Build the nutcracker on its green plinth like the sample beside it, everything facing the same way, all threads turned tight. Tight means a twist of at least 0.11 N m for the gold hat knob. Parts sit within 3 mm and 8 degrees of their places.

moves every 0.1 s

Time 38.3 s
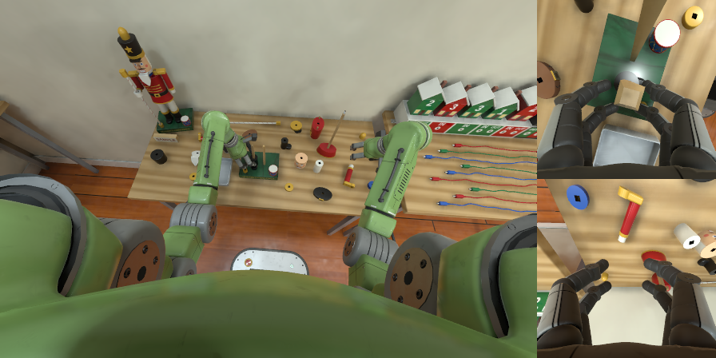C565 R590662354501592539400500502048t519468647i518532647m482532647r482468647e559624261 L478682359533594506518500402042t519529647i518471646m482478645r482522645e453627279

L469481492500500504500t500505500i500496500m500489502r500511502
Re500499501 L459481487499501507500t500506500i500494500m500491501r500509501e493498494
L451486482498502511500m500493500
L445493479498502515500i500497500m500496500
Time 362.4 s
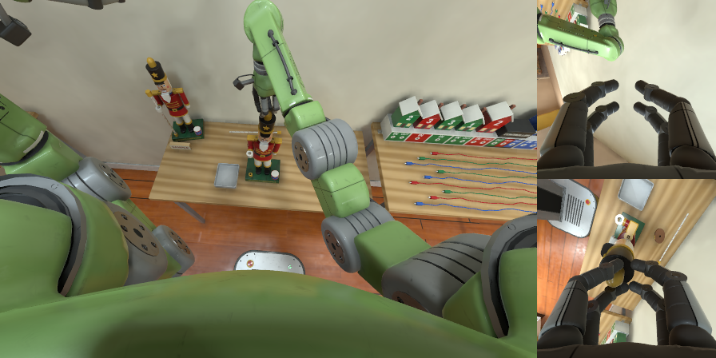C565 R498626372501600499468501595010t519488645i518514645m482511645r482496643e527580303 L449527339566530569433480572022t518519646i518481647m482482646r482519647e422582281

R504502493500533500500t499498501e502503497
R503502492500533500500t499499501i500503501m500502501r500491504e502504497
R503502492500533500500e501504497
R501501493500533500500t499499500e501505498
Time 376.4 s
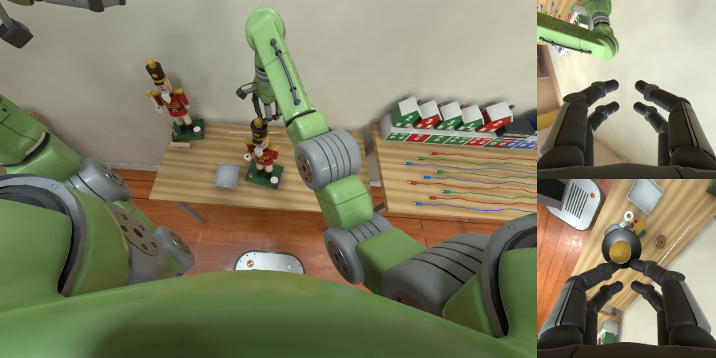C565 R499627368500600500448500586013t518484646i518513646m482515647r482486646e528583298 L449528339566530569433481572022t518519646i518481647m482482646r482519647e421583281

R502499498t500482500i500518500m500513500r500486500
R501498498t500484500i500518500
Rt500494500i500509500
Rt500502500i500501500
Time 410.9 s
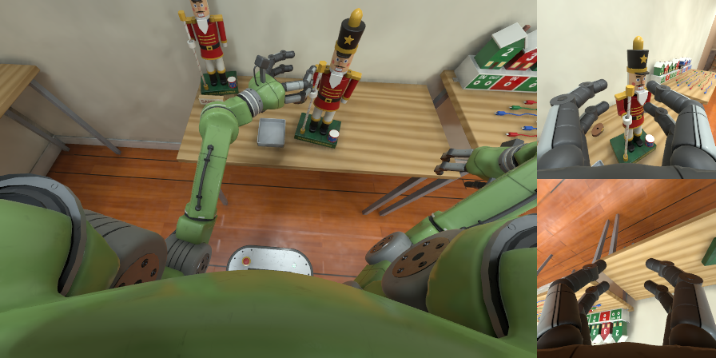C565 R625617312519592534413500550054t518465647i518535647m482535647r482465647e566610256 L518581365572499569569502428054t518535646i518465647m482465647r482535646e454619256

L480451483
L484461487
L489472490
L494486495
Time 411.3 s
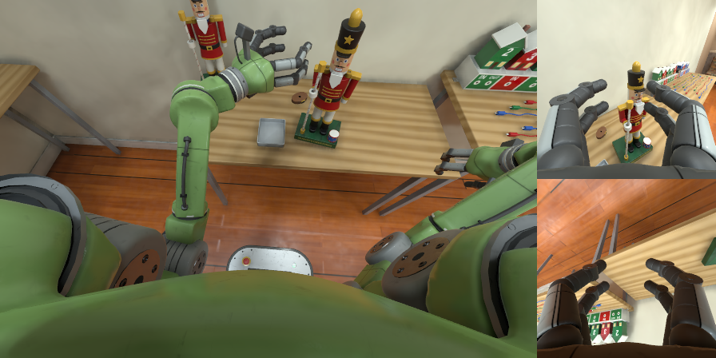C565 R624617312519592534413500550054t518465647i518535647m482535647r482465647e566610256 L512567360572499569569502428055t518535646i518465647m482465647r482536646e453614256

hold
L499499499
hold
hold
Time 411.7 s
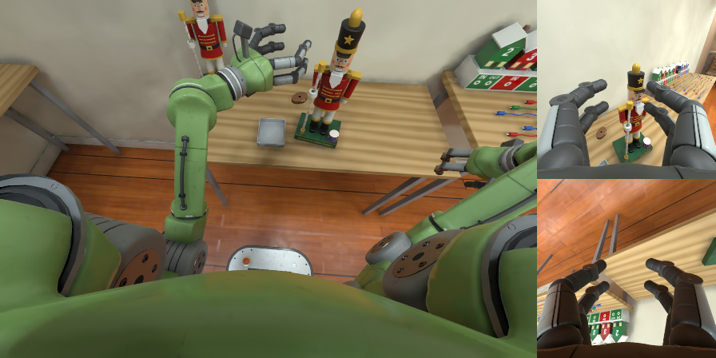C565 R624617312519592534413500550054t518465647i518535647m482535647r482465647e566610255 L512567360572499569569502428055t518535646i518465647m482465647r482536646e453613256

hold
hold
hold
hold
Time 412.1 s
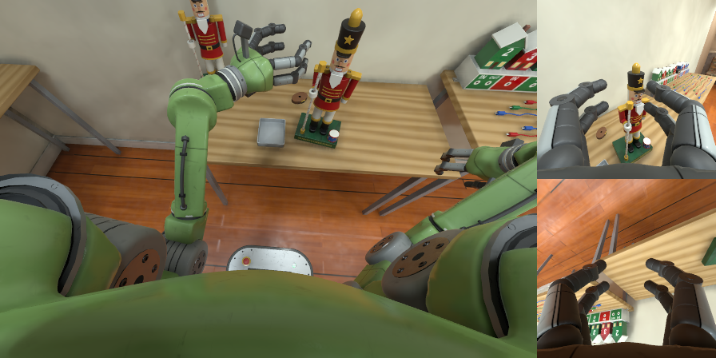C565 R624617312519592534413500550054t518465647i518535647m482535647r482465647e566610256 L512567360572499569569502428055t518535646i518465647m482465647r482536646e453613256

done
